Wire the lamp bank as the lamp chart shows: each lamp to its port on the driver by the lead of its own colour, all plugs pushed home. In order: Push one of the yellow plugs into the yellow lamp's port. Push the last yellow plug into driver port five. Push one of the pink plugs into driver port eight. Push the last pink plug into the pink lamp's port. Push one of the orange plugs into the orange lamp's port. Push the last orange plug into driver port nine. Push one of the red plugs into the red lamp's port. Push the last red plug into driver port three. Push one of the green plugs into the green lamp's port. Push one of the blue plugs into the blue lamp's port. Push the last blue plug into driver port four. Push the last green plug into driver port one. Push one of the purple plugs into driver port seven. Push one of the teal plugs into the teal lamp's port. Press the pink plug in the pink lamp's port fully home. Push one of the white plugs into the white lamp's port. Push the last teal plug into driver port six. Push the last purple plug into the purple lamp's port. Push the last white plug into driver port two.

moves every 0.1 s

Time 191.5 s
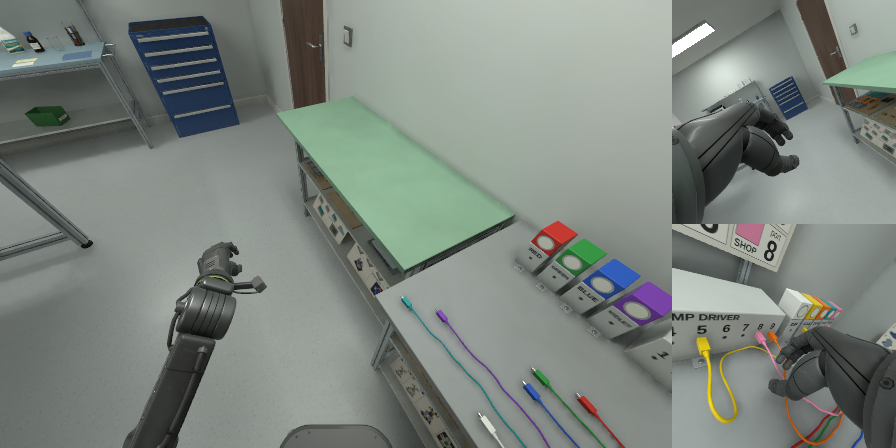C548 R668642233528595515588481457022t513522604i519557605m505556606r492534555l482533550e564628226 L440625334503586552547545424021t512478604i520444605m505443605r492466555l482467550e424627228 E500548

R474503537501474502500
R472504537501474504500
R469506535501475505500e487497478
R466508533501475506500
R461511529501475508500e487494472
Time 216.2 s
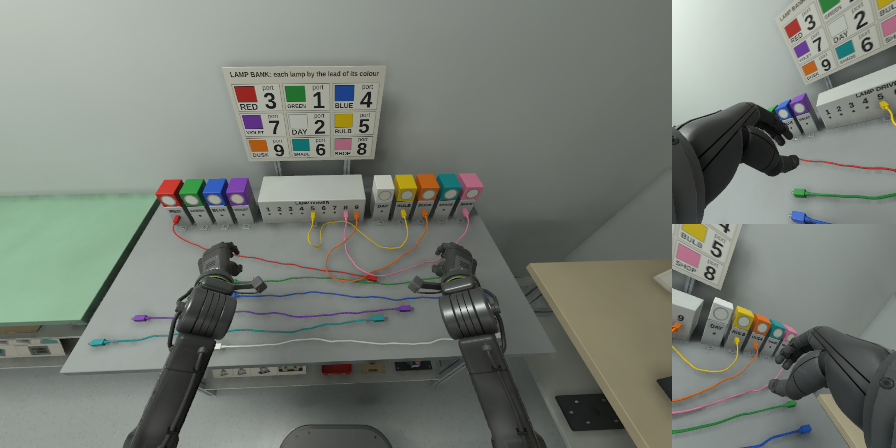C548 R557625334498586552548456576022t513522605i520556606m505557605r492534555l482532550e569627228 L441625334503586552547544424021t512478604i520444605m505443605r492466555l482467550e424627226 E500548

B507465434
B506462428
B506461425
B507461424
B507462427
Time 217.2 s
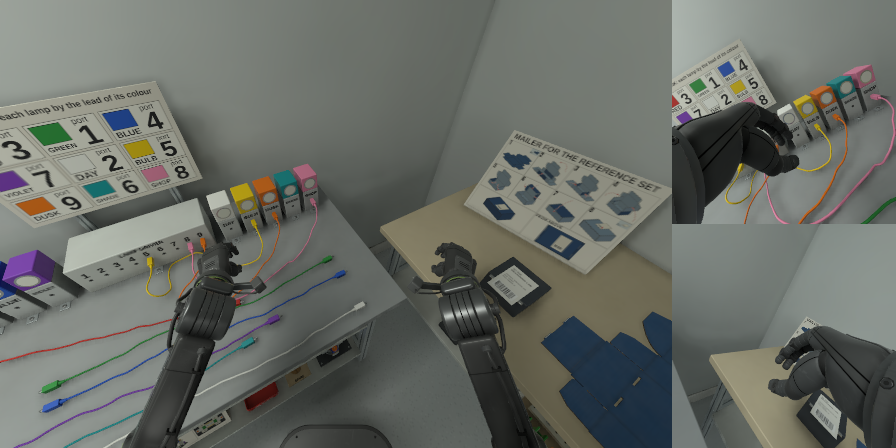C548 R556625334497586552548456576022t513522605i520556606m505557605r492534555l482532550e567627227 L440625334502586552547545424021t512478604i520444605m505443605r492466555l482467550e422627227 E500548

B501496491
hold
hold
hold
hold
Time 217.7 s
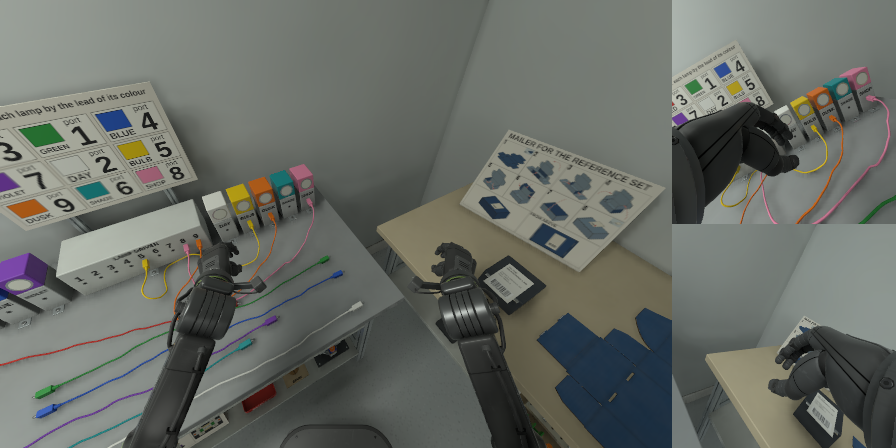C548 R557625334498586552548456576022t513522605i520556606m505557605r492534555l482532550e570627227 L440625334503586552547545424021t512478604i520444605m505443605r492466555l482467550e425627228 E500548

hold
hold
hold
L492506496496502498500
L484513492491505497500
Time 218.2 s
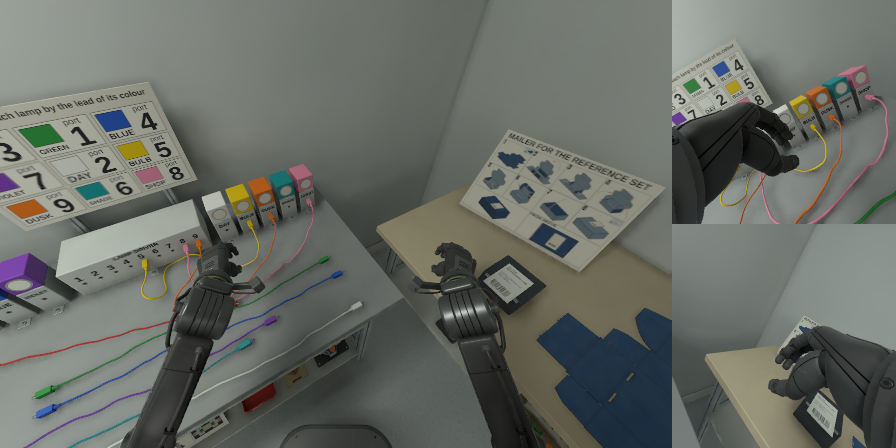C548 R557625334497586552548456576022t513522605i520556606m505557605r492534555l482532550e569627227 L439626334504587550547542422021t512478604i520444605m505443605r492466555l482467550e424626228 E500548

L474521487486508495500
L467526484482510494500
L463529482480511493500
L462530482479511492500
L463533483480511492500
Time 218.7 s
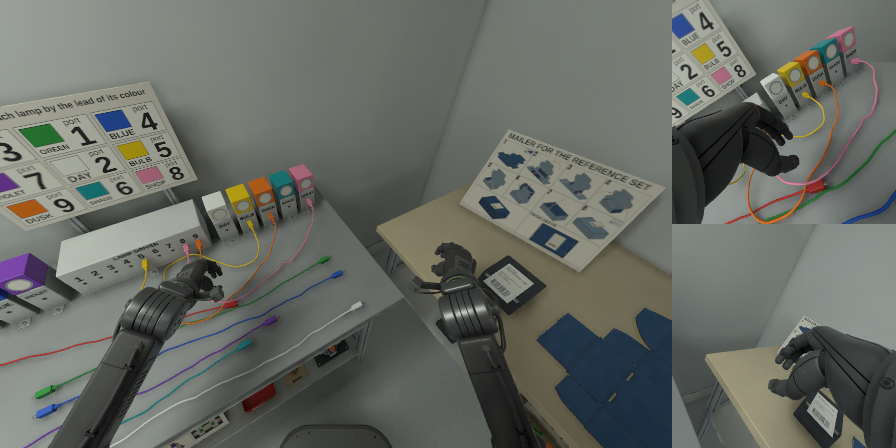C548 R557625334497586552548456576022t513522605i520556606m505557605r492534555l482532550e570627227 L426638327518595524537517409021t512478604i520444605m505443605r492466555l482467550e406618225 E500548

L467535485481510493500
L476533489486507495500
L486529493492504497500
L494521496
L499513498
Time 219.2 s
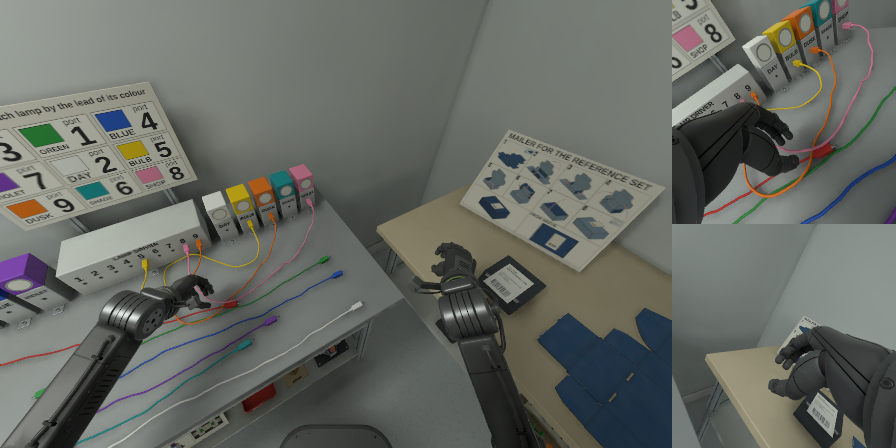C548 R557625334497586552548456576022t513522605i520556606m505557605r492534555l482532550e570627227 L419650323525597508530500404021t512478604i520444605m505443605r492466555l482467550e397611224 E500548

L501507498
hold
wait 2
L500499499
hold
L494499497
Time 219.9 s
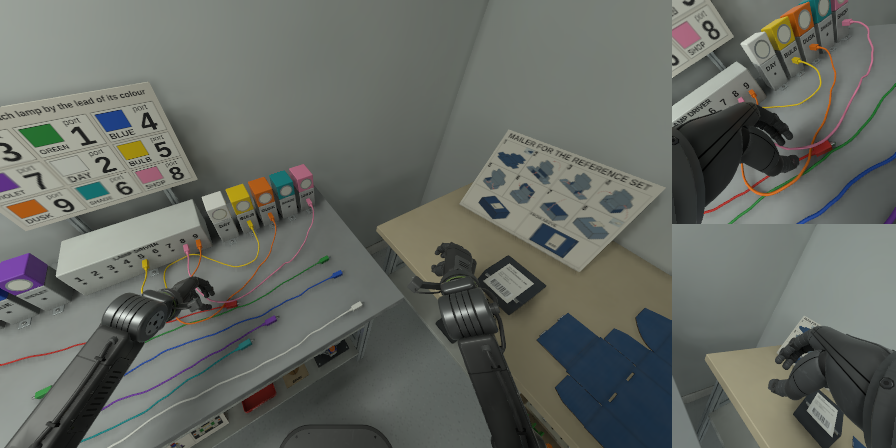C548 R557625334497586552548456576022t513522605i520556606m505557605r492534555l482532550e569627227 L419652323525597508530500405021t512478604i520444605m505443605r492466555l482467550e397611224 E500548

L484499494
L469499489
L455499485
L445499482499499500500
L441499481
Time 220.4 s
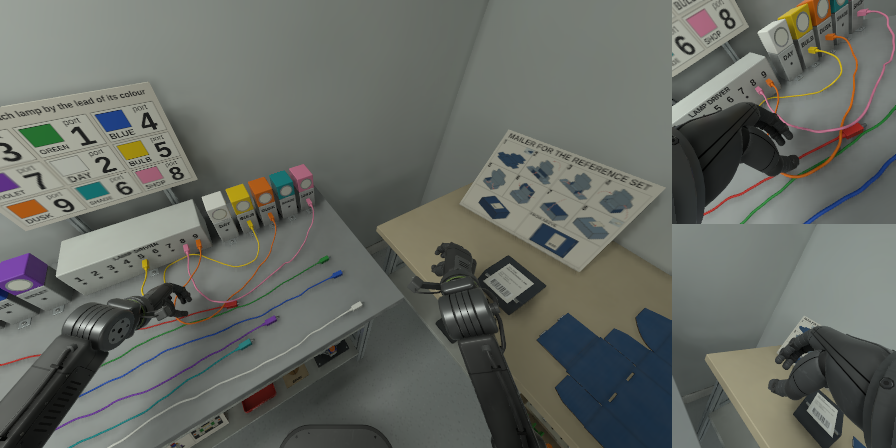C548 R557625334497586552548456576022t513522605i520556606m505557605r492534555l482532550e570627227 L403652318525597508530500405021t512478604i520444605m505443605r492466555l482467550e391604219 E500548

L439499480
L439500480
L448508483
L464523488e493489499
L481532493e499501504
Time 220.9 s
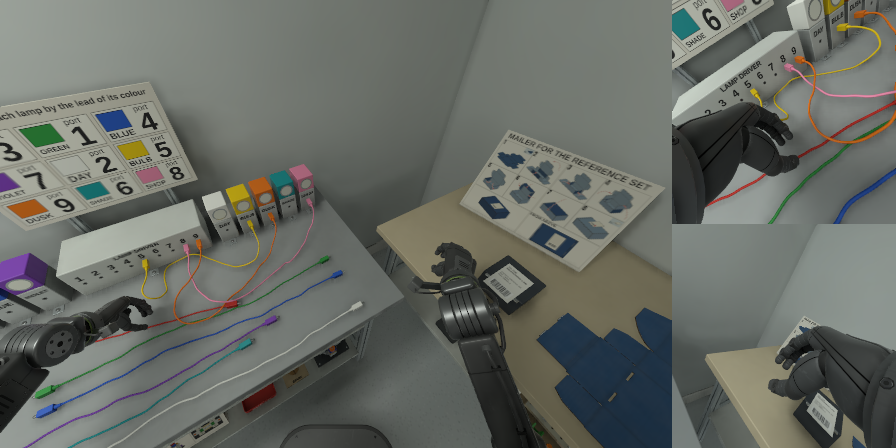C548 R557625334497586552548456576022t513522605i520556606m505557605r492534555l482532550e570627227 L382656312525596507530499405021t512478604i520444605m505443605r492466555l482467550e384593214 E500548

L493531497e503507506
L498522498e504508505
Le503505502
L501504499
hold
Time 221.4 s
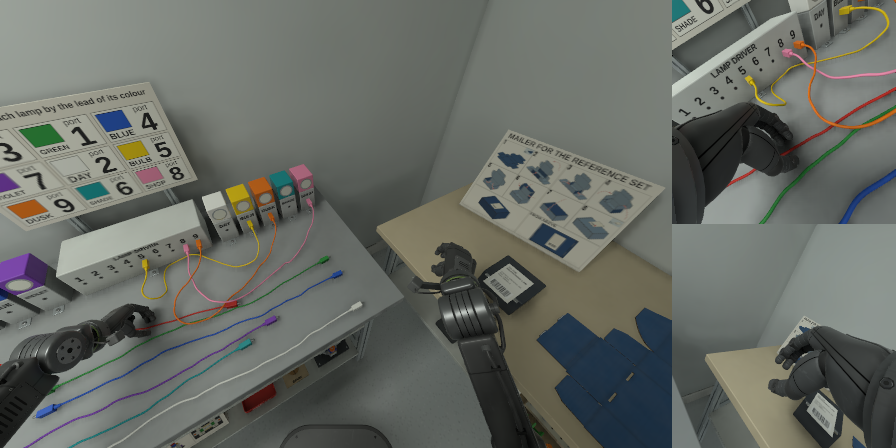C548 R557625334497586552548456576022t513522605i520556606m505557605r492534555l482532550e569627227 L380663311525597508530500405021t512478604i520444605m505444604r492466555l482467550e384595216 E500548

Lm501500501
hold
Lt500495500i500504500m500503501
Lm500503501
Lt500495500i500504500m500504501
Lt500495500i500505500m500504500
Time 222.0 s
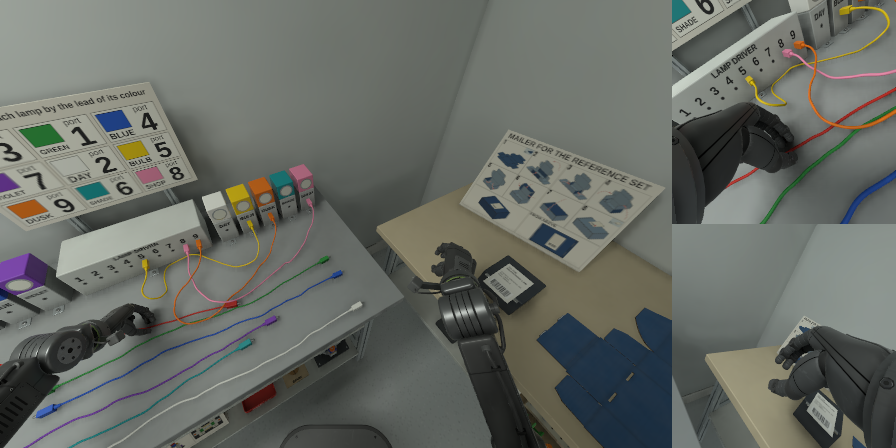C548 R557625334497586552548456576022t513522605i520556606m505557605r492534555l482532550e569627227 L380663312524597508530500405012t512473604i520448605m506447605r492466555l482467550e384596216 E500548

Lt500496500m500504500
Lt500496500i500505500m500504500
Lt500495500i500505500m500504501
Li500505500m500503501
Lt500495500i500505500m500504501
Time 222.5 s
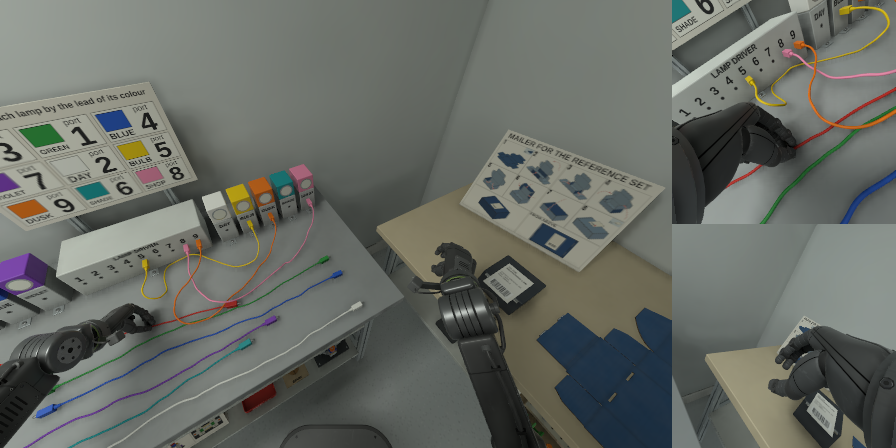C548 R557625334497586552548456576022t513522605i520556606m505557605r492534555l482532550e569627227 L380663312525597508530500405000t512466605i520455605m506453605r492466555l482467550e385596216 E500548

Lt500496500m500504501
Lm500504501
Lt501494498i499504499m499502499
Lt502484494i497509497m499506497r500500498l500500498
Lt503475488i496513494m499510494l501500498
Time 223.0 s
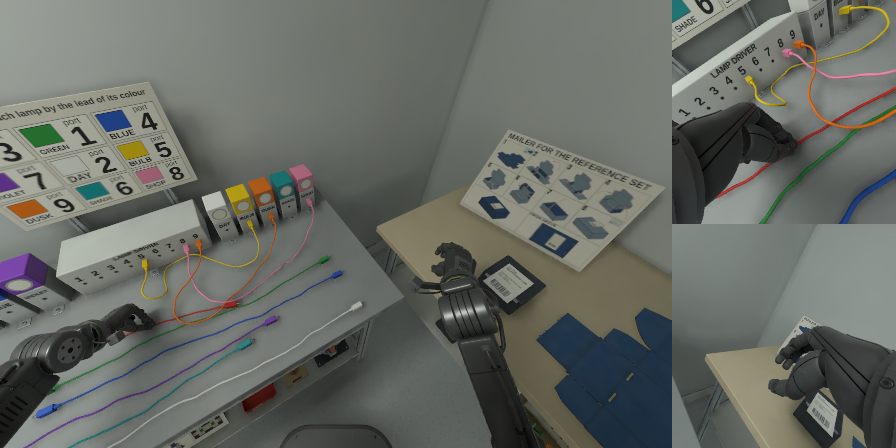C548 R557625334497586552548456576022t513522605i520556606m505557605r492534555l482532550e569627227 L381663311525597508530500405000t512462604i520459605m505457604r492466554l482467549e384596216 E500548

Lt504475487i495513494m499511494r500500498
Li497513494r500500498l501500498
Lr500500498
Lr500500498l500500498
L496499497r500500498l500500498
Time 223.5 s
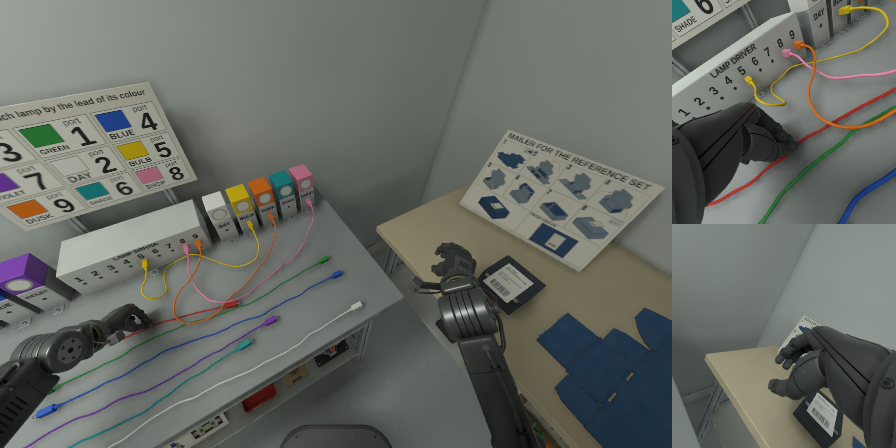C548 R557625334497586552548456576022t513522605i520556606m505557605r492534555l482532550e569627227 L381663311525597508530500405000t512460603i520462604m504457604r492466551l482467546e384596216 E500548

L489496494t504478489r500500498
L481495491r500500498l500500498
L474496488r500500498
L471497487r500499498l500499498
L469498487
